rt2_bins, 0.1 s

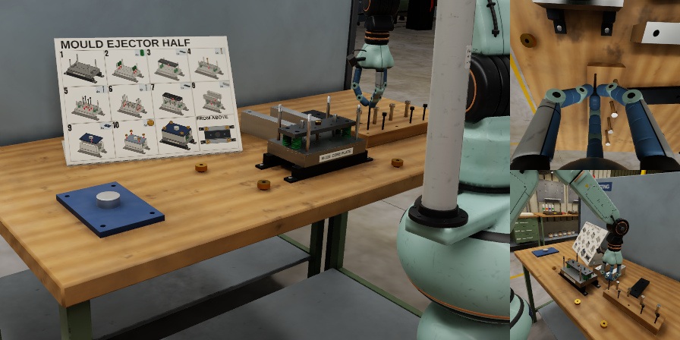R 431 -209 1019, -1 0 -100, 89 -46 -1, 6, tips 0 -12 145, 9 6 145, -9 5 145. Base. Camera -540 973 1380, 72 -60 -35, -63 -78 4

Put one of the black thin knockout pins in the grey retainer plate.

0 128 136 136 128 128 132 255 128 127 128 129 128 128 128 128 128 128 128 128
